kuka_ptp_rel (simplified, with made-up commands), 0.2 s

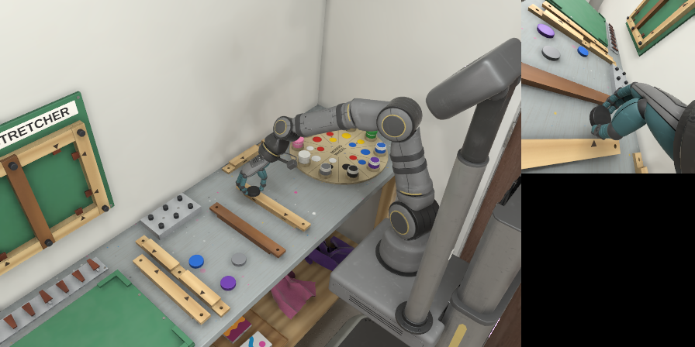R joints 17 16 29 105 32 39 -70, 487 154 81, 0 0 -100, 53 85 0, 33, tips 13 14 105, 18 61 105, 3 60 105. Torso joints 496. Base. Camera -224 878 1019, 52 -55 -65, -74 -68 -1

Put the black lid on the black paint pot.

PTP_REL {A1 5.98, A2 -6.22, A3 -1.28, A4 6.99, A5 5.66, A6 0.94, A7 -5.64}
GRIP(18.4)
